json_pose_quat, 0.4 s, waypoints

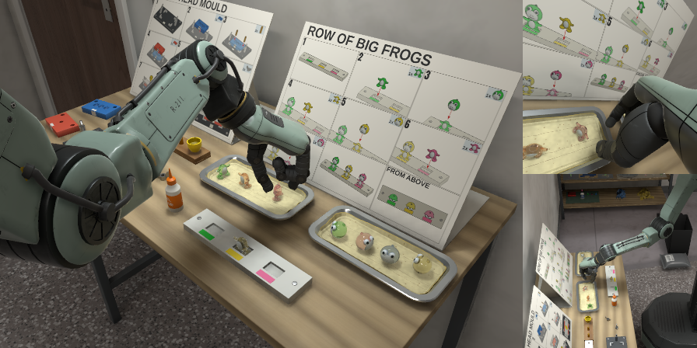R 634 268 62, 0 0 -100, 83 -55 0, 13, tips 20 34 148, 21 79 150, 8 52 90, -14 48 80. Camera 197 -237 551, 50 65 -57, 77 -63 -3
{"arm": {"position": [0.634, 0.268, 0.062], "rotation": [0.000, 0.881, 0.474, -0.001], "gripper": 0.013, "thumb": [0.020, 0.034, 0.148], "index": [0.021, 0.079, 0.150], "middle": [0.008, 0.052, 0.090], "ring": [-0.014, 0.048, 0.080]}}

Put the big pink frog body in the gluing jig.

{"arm": {"position": [0.649, 0.297, 0.063], "rotation": [0.000, 0.934, 0.359, 0.000], "index": [0.020, 0.079, 0.150], "middle": [0.008, 0.053, 0.090]}}
